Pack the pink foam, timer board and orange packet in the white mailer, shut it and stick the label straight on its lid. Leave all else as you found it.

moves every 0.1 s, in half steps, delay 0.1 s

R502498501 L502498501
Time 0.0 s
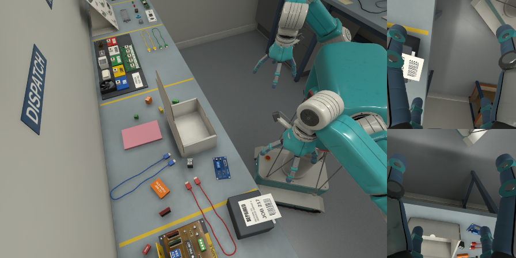C554 R573634411500600500478500402126t500427623i572500623m500572623r428500623e603593475 L566641324500600500522500597126t500573623i573500623m500427623r427500623e609617273

Ri502500499r498500499
Ri509500496r491500496
Ri512500494r488500494
Ri519500488r481500488
Ri515500490r485500490
Ri511500492r489500492
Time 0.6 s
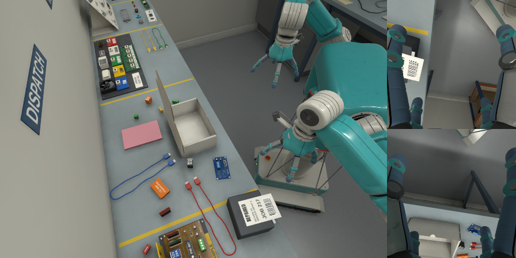C554 R573634411500600500478500402126t500427623i584500618m500572623r416500618e603593475 L566641324500600500522500597126t500573623i573500623m500427623r427500623e609617273

Ri506500495r494500495
hold
Ri502500498r498500498
R503492499e494504499 L501492498
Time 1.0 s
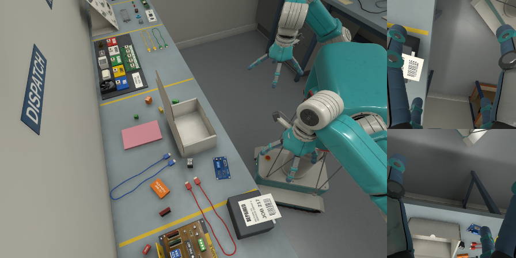C554 R573634411500600500478500402126t500427623i595500609m500572623r405500609e603593475 L566641324500600500522500597126t500573623i573500623m500427623r427500623e609617273

R503482499e484510501 L503482499e501490498
R503472499e477508502 L503470499e501476498
R503460499e480498499 L503460499e501464498
R503450499e485488494 L503448499499500502500e500460500
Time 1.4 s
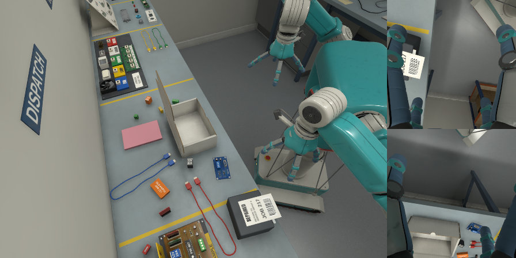C554 R573630411500600500478500402126t500427623i596500608m500572623r404500608e601594475 L566638324500600500523500597126t500573623i573500623m500427623r427500623e609614273

R503448499e490484493 L503446499e497460501
R502454501e492480494 L501454498e497462501
R500458500e493478496 L500458500e500462500
R501458498e496474495 L502458501e500460500
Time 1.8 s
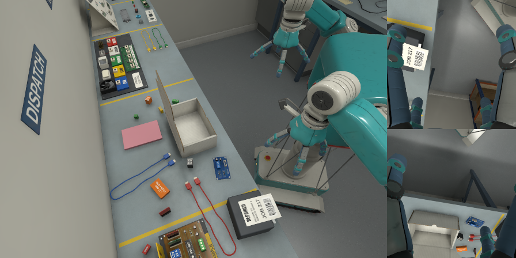C554 R573620411500600500478500402126t500427623i596500608m500572623r404500608e598590474 L566628324499600500523500597126t500573623i573500623m500427623r427500623e609605273

R503458499e496474495 L503456499e500460500
R502458501e496474495 L503456499e500462500
R500460500e495474497 L500460500e498462499
R500458500e496474495 L500458500e498462499
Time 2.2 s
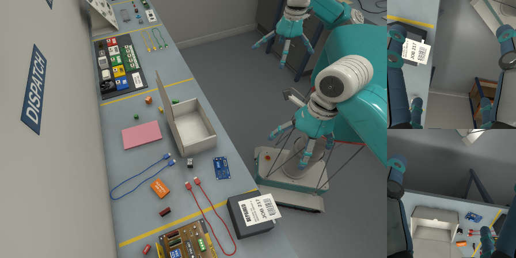C554 R573611411500600500478500402126t500427623i596500608m500572623r404500608e597585473 L566619324499600500523500597126t500573623i573500623m500427623r427500623e609597273

R503456499e496472494 L500456500e497462501
R502460501e496474495 L502458501e497464501
R502458501e496474495 L502458501e496464500
R500458500e494476495 L501458498e496464500
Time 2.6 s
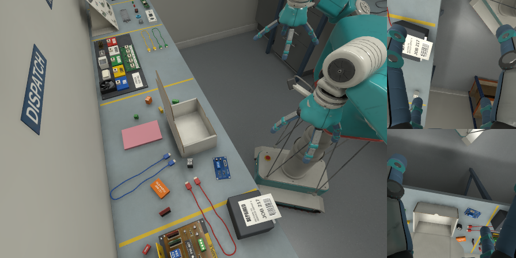C554 R573602411500600500478500402126t500427623i596500608m500572623r404500608e597579472 L566610324499600500523500597126t500573623i573500623m500427623r427500623e608588273

R501464498e494478495 L501462498e496464498
R500472500e496478500 L502472501e499468497
R502484501e497484501 L502484501e496484498
hold
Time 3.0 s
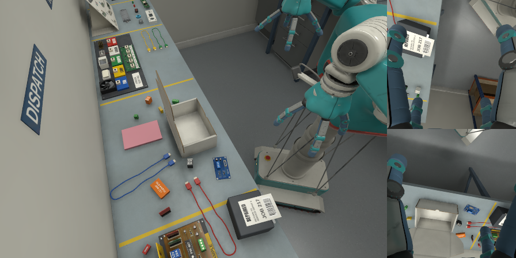C554 R573595411500600500478500402126t500427623i596500608m500572623r404500608e595573471 L566602324499600501523500597126t500573623i573500623m500427623r427500623e608581273

hold
hold
hold
hold
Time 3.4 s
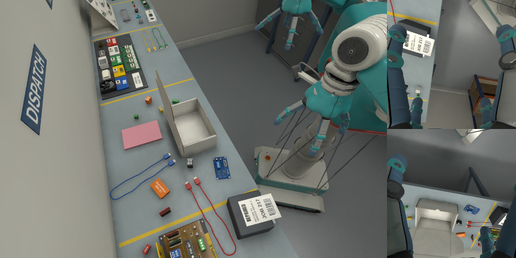C554 R573594411500600500478500402126t500427623i596500608m500572623r404500608e595573471 L566602324500600501523500597126t500573623i573500623m500427623r427500623e607581273

B503500500
B511500499
B522500498
B533500496
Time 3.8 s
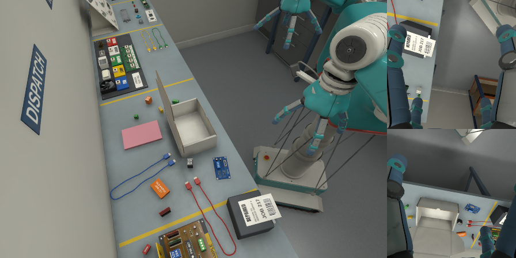C554 R571594411499600501478500402126t500427623i596500608m500572623r404500608e593573471 L563602325499600501523500597126t500573623i573500623m500427623r427500623e605581273

B543500494
L497498501 B552499492
B558499492
B562499494
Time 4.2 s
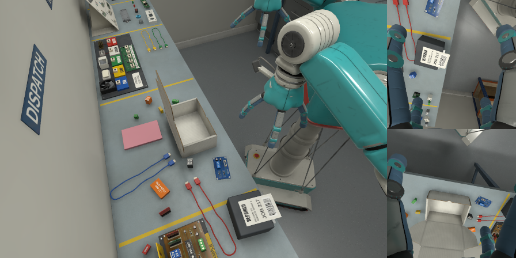C554 R550594418499600500476500403126t500427623i596500608m500572623r404500608e576573476 L541602331499600501525500597126t500573623i573500623m500427623r427500623e586581278

R503496499 B565499496
B566498496
B563498496
B558498499
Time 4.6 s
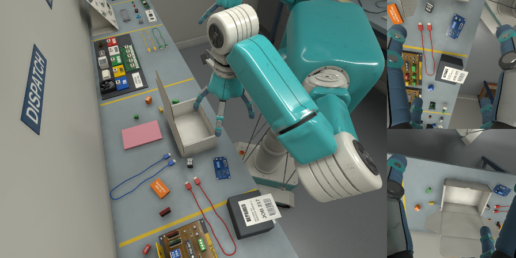C554 R523594427500600500474500404126t500427623i596500608m500572623r404500608e551573485 L512602340500600501527500596126t500573623i573500623m500427623r427500623e556581286

B551498501
R508496497500500500500 B543498502
B532498503
R505496498 B521498505
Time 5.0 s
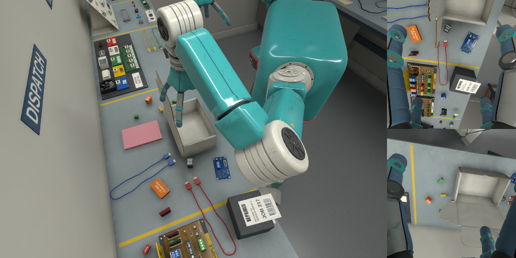C554 R503594434500600500472500404126t500427623i596500608m500572623r404500608e531573492 L490602347500600501529500596126t500573623i573500623m500427623r427500623e532581293

B510498507
B503498510
B500498514
B499499520
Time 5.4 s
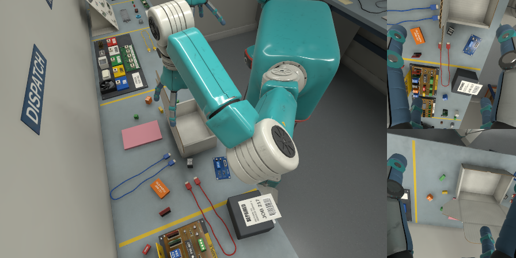C554 R500594433500600500474500404126t500427623i596500608m500572623r404500608e525573493 L489602347500600501527500596126t500573623i573500623m500427623r427500623e527581294

B499499527
B499500533
L504496497498498499500 B499501541
R501498498 B500502548
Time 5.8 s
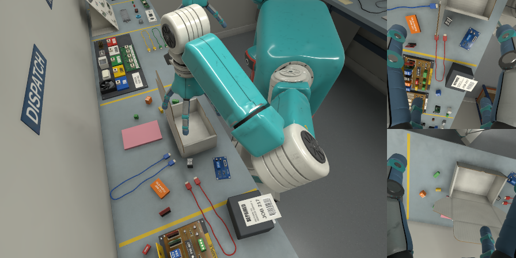C554 R500594426500600500482500402126t500427623i596500608m500572623r404500608e520573488 L496602339500600500518500598126t500573623i573500623m500427623r427500623e538581291

L500498500500500500500 B500504555
R499498497 B500505562
L503498499 B500507567
B500509570
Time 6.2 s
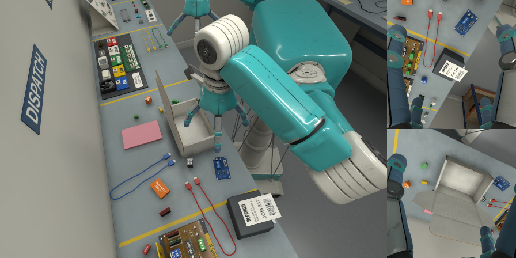C554 R501594413500600500499500400126t500427623i596500608m500572623r404500608e511573478 L513602327500600500501500600126t500573623i573500623m500427623r427500623e560581286

B500511575
L501498498 B500513578
B499515577
B498518574
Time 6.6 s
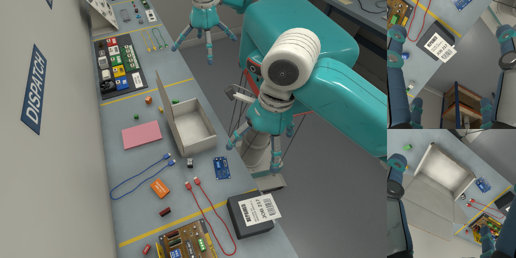C554 R506594395500600500523500403126t500427623i596500608m500572623r404500608e501573461 L538602313500600500478500597126t500573623i573500623m500427623r427500623e593581285

B498520577
B497522578
B496525573
R499498502 B496527578
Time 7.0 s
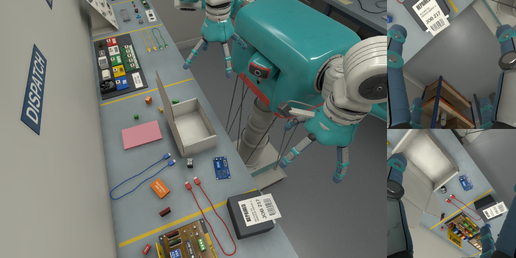C554 R514594379500600500544500410126t500427623i596500608m500572623r404500608e494573442 L563602307500600500456500590126t500573623i573500623m500427623r427500623e624581292

B498529584
L504498497 B499532576
B501535566
B502537564
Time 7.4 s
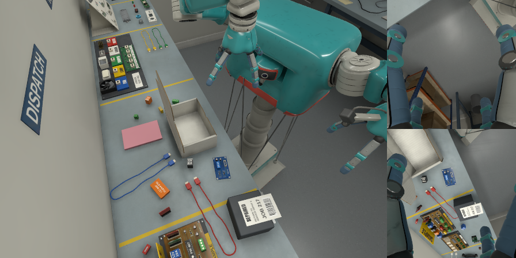C554 R527594366499600500563500422126t500427623i596500608m500572623r404500608e493573422 L590602306500600500437500578126t500573623i573500623m500427623r427500623e653581306

B504538561
B505541546
B505542532
L496498500 B505543524
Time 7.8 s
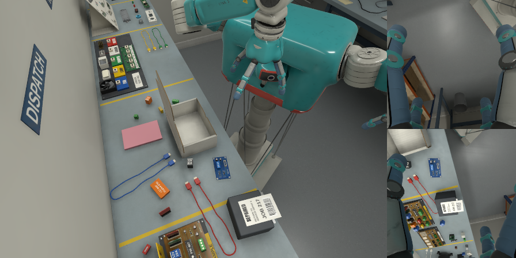C554 R539594356499600500577500436126t500427623i596500608m500572623r404500608e495573404 L613602310500600500423500564126t500573623i573500623m500427623r427500623e675581323

L497498501 B504544521
B504545515
B503546510
L501496503 B503547502
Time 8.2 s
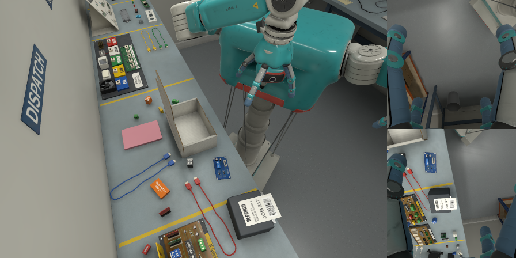C554 R543594352500600500582500442126t500427623i596500608m500572623r404500608e496573397 L620602312500600500418500558126t500573623i573500623m500427623r427500623e682581331

R499496502
L499496502
hold
hold
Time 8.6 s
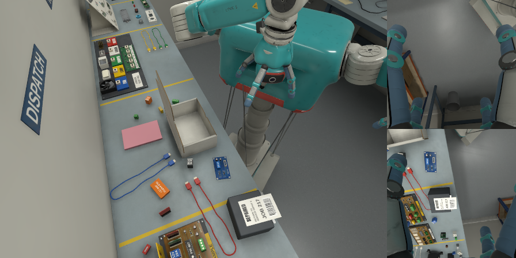C554 R542594352500600500581500442126t500427623i596500608m500572623r404500608e496573396 L619602312500600500419500558126t500573623i573500623m500427623r427500623e682581331

hold
hold
hold
L500498500
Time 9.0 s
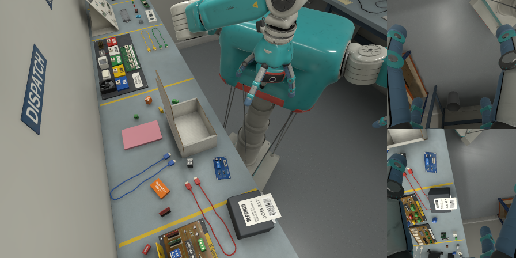C554 R542594352500600500581500442126t500427623i596500608m500572623r404500608e496573396 L619602312500600500419500558126t500573623i573500623m500427623r427500623e682581330

hold
L501498503t500498500i498500500m500502500r502500500 B500500500
R479500510501502498500e474498511 L488516505500510500500t500490500i490500500m500510500r510500500
R452506523501506494500e438492529 L470542510500522500500t500488500i488500500m500512500r512500500
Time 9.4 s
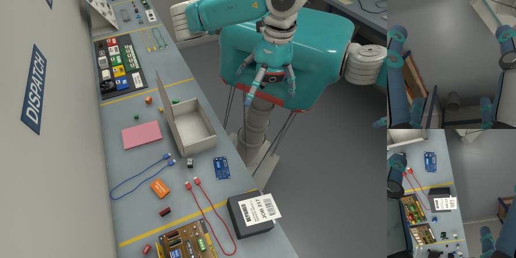C554 R542594352500600500582500442126t500427623i596500608m500572623r404500608e496573396 L619602312500600500419500559126t500571623i571500623m500429623r429500623e682581330

R424504535501510489500e408486552 L451564513500534500500t500489500i489500500m500511500r511500500
R407506542504512488500e405480566 L439576514500542500500t500493500i489500500m500511500r511500500
R405506545504512488500e409476581 L439582518500544500500t500494500i489500500m500511500r511500500
R407504549504510488500e418480586 L442584522500544500500t500495500i489500500m500511500r511500500
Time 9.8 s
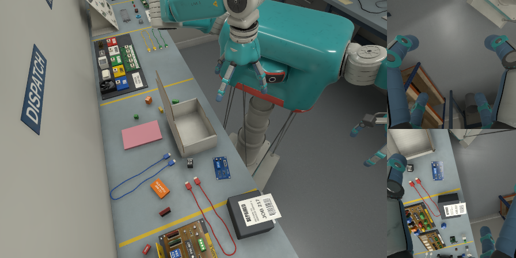C554 R525596360507600502576496436126t500427623i596500608m500572623r404500608e479570407 L608618314500600500438500578101t500558624i556500624m500444624r444500624e679583326

R405502550503510490500e424500578 L441584523500546500500t500495500i489500500m500511500r511500500
R400504545505512491500e430518570 L440586521500546500500t500494500i489500500m500511500r511500500
R399506543505512491500e438524567 L444582516500544500500t500492500i489500500m500511500r511500500
R403506545504510493500e447524567 L449574516500540500500t500491500i488500500m500512500r512500500
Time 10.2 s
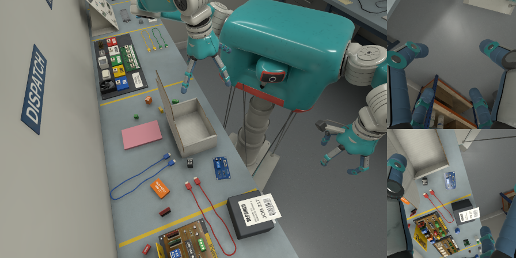C554 R504598370515599503570491429126t500427623i596500608m500572623r404500608e462569424 L595637319501600500468500595081t500551624i544500624m500456624r456500624e668591316

R404506547505510496500e454522568 L455564517500534500500t500491500i488500500m500512500r512500500
R404508547504512497500e461520568 L461554514499530502500t500491500i487500500m500513500r513500500
R403510545503512499500e470510572 L476534508499518502500t500488500i494500500m500506500r506500500
R403512545503512499500e478504570 L491512504500506500500t500487500i494500500m500506500r506500500
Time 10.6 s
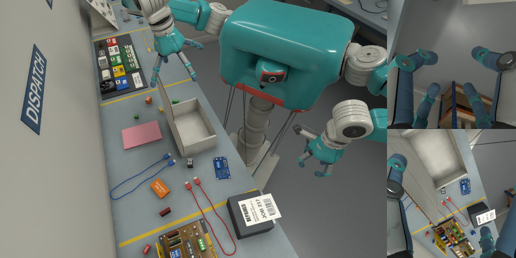C554 R483600380519598504563491423126t500427623i596500608m500572623r404500608e451574439 L585651322500600500492500600056t500540624i530500624m500470624r470500624e658600310

R403512545503512499500e480508564 Li498500499m500502499r502500499
R401518544502512501500e482516556 Lt500497499i491500498m500509498r509500498
R402524542503512504500e485520551 Lt500496500i499500500m500501500r501500500
R404530538503512504500e488520541 Lt500496499i495500499m500505499r505500499
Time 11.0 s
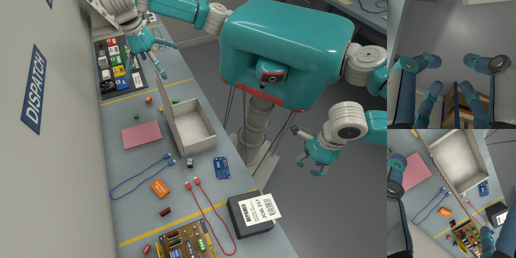C554 R461604390520598504556492418126t500427623i596500608m500572623r404500608e447576453 L584651322500600500493500600040t500529623i524500623m500476623r476500623e656602309

R408536534503510504500e491518536 Lt500499500i502500501m500498501r498500501
R409546532502510505500 Lt500499500
R417560525501512507500
R426572516501512507500
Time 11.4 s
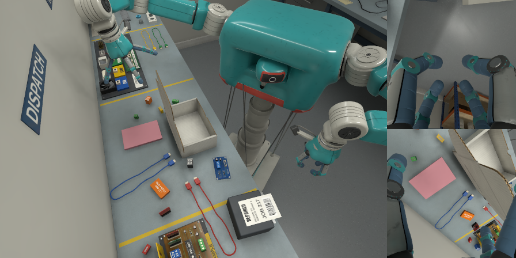C554 R441614397518598504549495413126t500427623i596500608m500572623r404500608e445580462 L585651322500600500493500600038t500527623i525500623m500475623r475500623e656602309

R443582507500512509500 Li501500500m500499500r499500500
R459592497499512511500
R477600488499512511500
R491602482499512511500
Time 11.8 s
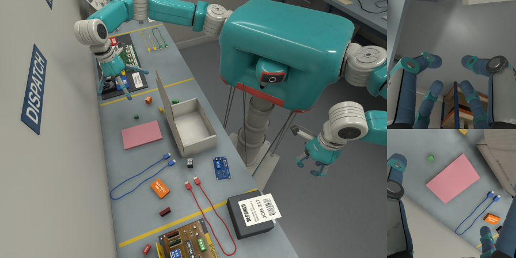C554 R429633397512599503542498409126t500427623i596500608m500572623r404500608e442588465 L585651322500600500493500600038t500526623i526500623m500474623r474500623e656602309

R503598477498512513500
R511588474496510512500
R515574474497510510500
R517562480497508510500
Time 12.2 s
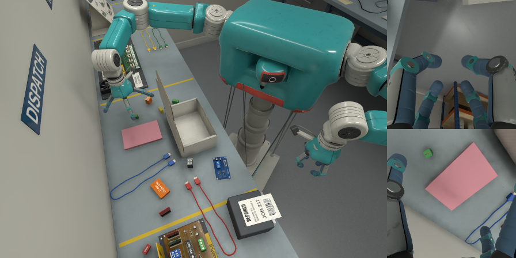C554 R430654392504600501534500406126t500427623i596500608m500572623r404500608e441595463 L585651322500600500493500600038t500526623i526500623m500474623r474500623e656602309

R514538487499504506500
R505512496
hold
hold
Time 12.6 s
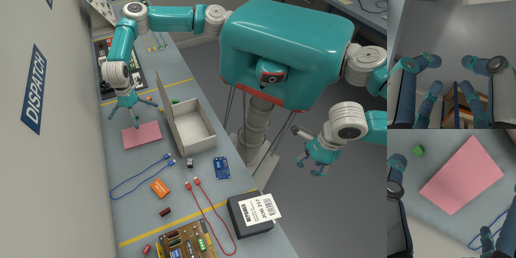C554 R431661389500600500531500405126t500427623i596500608m500572623r404500608e440599460 L585651322500600500493500600038t500526623i526500623m500474623r474500623e656602309

hold
hold
R501496503 L502496501
R503494504
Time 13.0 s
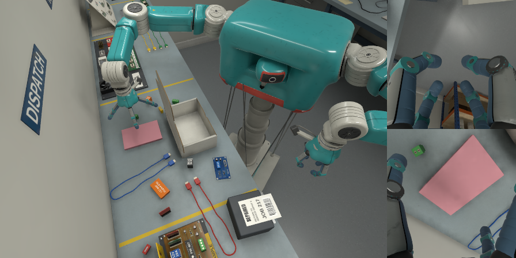C554 R431661389500600500531500405126t500427623i596500608m500572623r404500608e440599460 L585651322500600500493500600038t500526623i526500623m500474623r474500623e656602309

hold
L501496503
hold
hold
R504520488
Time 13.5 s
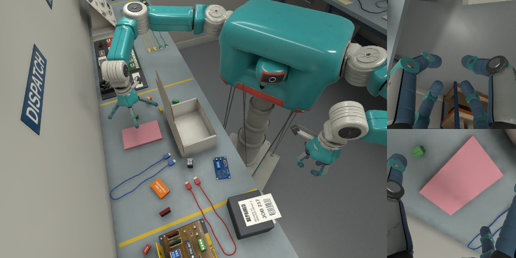C554 R431661390500600500531500405126t500427623i596500608m500572623r404500608e440599461 L585651322500600500493500600038t500526623i526500623m500474623r474500623e656601309

R506544476
R507560474
R506562476499498502500
R505562482e502528474
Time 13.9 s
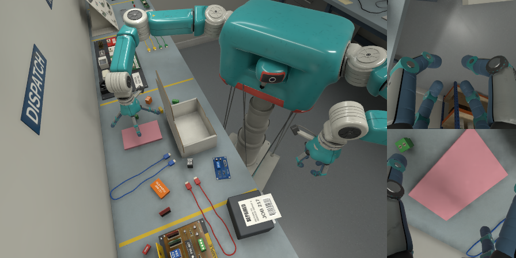C554 R432671385500600500532500405126t500427623i596500608m500572623r404500608e440603456 L584651322500600500493500600038t500526623i526500623m500474623r474500623e656601309

R505558487e503524477
R502552492 L502498501
R501546498
R502534501
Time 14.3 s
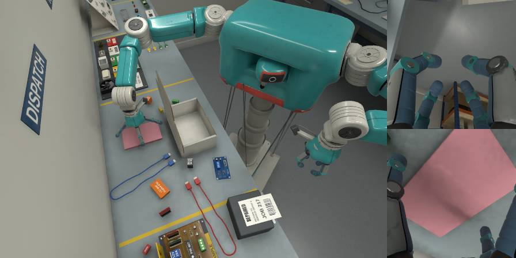C554 R433684382500600500532500405126t500427623i596500608m500572623r404500608e441609451 L585651322500600500493500600038t500526623i526500623m500474623r474500623e656601309

R502526501
R500514500
hold
hold
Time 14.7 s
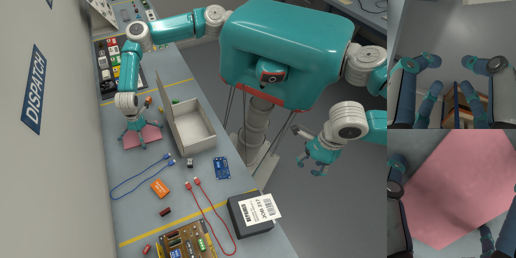C554 R433689382500600500532500405126t500427623i596500608m500572623r404500608e441613450 L585651322500600500493500600038t500526623i526500623m500474623r474500623e656601309

Rt500505500m500496500
R504496502t500512500m500488500
R504480502t500512500m500488500
R501458503m500494500
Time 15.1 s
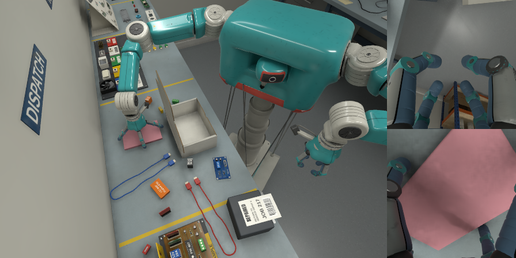C554 R433688382500600500533500405116t500435623i596500608m500565624r404500608e441613450 L585651322500600500493500600038t500526623i526500623m500474623r474500623e656601309

R496438503t500502501i499500501m500496501r501500501
R491424504t500505502i496500503m500490502r504500503
R487412507t500500499i501500500m500497500r499500500
R485402508t500501499i501500499m500500499r499500499
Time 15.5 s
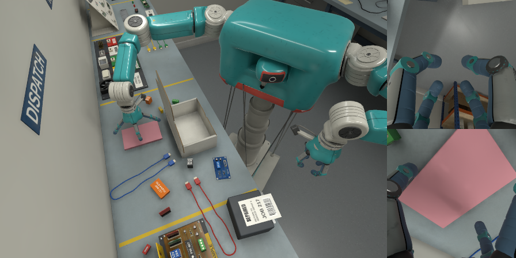C554 R432675383500600500532500405101t500442625i594500610m500556625r406500610e441607452 L585651322500600500493500600038t500526623i526500623m500474623r474500623e656601309

R486396511t500498499m500502499e502450510
R485394512t500505501i498500502m500493500r502500502
R487394511t500502500i501500500m500499500r499500500
R490392511t500500499m500502499
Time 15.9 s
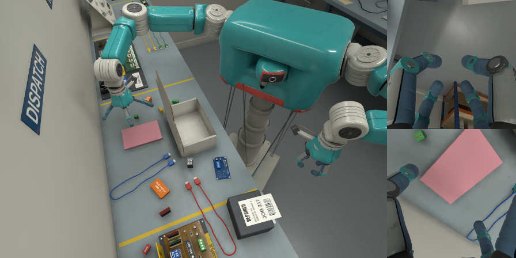C554 R428653385499600500532500405098t500443624i595500609m500554624r405500609e441597455 L585651322500600500493500600038t500526623i526500623m500474623r474500623e656601309

R495394511t500498499
R502392510
R511392510500506500500e512454499
R520394508500514500500
